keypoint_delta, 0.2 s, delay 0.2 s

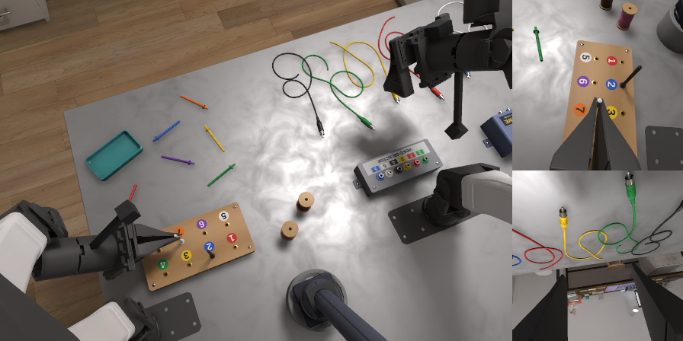R 288 562 407, -36 76 55, -85 -3 -52, 75. L -138 600 109, 71 67 22, 29 0 -96, 3. Camera 667, 1 93 36, 100 -1 0

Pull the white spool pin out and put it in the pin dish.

L500488501499500503501500495
